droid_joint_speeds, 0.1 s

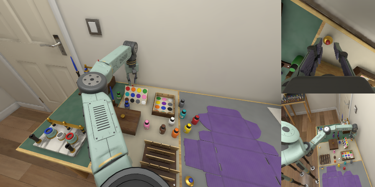R joints -26 100 94 55 80 92 140, 893 -24 61, 0 0 -100, 18 -98 0, 30. Torso joints 572. Base. Camera 239 -9 548, 73 -8 -68, -11 -99 0

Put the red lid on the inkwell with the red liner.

[-0.02, -0.08, 0.04, 0.05, 0.04, -0.08, -0.02, 0.75, 0.001, 0.000, 0.000, 0.00]
